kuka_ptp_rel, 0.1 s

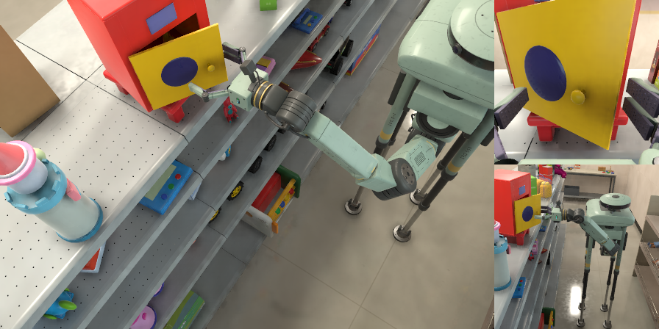R joints 0 118 54 60 55 46 17, 634 -514 403, -2 -100 0, -100 2 0, 120. Torso joints 616. Camera 1086 -26 1102, -36 -33 -88, -56 82 -8

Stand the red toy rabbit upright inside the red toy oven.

PTP_REL {A1 -1.44, A2 0.45, A3 0.51, A4 1.76, A5 3.46, A6 -1.53, A7 -4.03}
